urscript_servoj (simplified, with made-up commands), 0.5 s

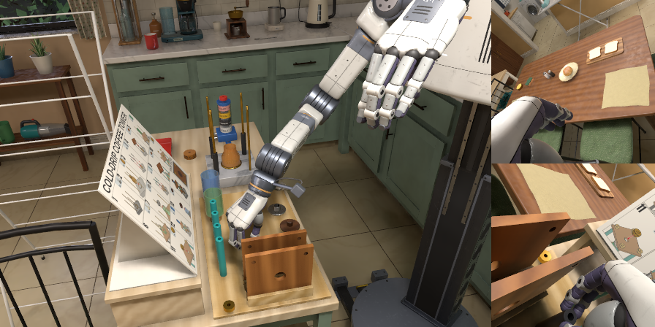R joints 14 28 -27 88 15 -56 28, 565 -249 102, 0 0 -100, 100 0 0, 9, tips 15 35 124, 24 59 126, 6 60 125, -10 40 63, -21 39 57. L joints 99 29 -74 108 67 -98 74, 539 57 562, 0 0 -100, -100 0 0, 96, tips 15 12 123, 21 -106 124, 4 -106 125, -13 -107 122, -28 -104 102. Torso joints 868. Base. Camera 999 305 773, -53 -67 -52, -76 64 -5
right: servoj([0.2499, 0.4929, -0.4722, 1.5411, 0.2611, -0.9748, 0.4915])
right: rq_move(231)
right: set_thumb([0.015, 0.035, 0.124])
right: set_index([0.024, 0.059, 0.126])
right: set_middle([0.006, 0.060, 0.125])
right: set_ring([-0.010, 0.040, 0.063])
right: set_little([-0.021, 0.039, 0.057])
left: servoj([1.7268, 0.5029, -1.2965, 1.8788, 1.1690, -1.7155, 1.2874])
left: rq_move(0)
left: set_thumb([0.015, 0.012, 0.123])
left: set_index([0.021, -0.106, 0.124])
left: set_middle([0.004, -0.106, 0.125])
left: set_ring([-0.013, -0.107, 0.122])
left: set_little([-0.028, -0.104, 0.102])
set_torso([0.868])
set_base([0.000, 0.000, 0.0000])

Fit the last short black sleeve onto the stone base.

right: servoj([0.2651, 0.5719, -0.4128, 1.7599, 0.3346, -1.1825, 0.5059])
right: rq_move(255)
right: set_thumb([0.018, 0.057, 0.115])
right: set_index([0.022, 0.047, 0.121])
right: set_middle([0.006, 0.049, 0.121])
right: set_ring([-0.010, 0.040, 0.059])
right: set_little([-0.021, 0.040, 0.053])
left: servoj([1.7272, 0.5019, -1.2966, 1.8785, 1.1691, -1.7161, 1.2879])
set_base([0.000, 0.000, 0.0001])
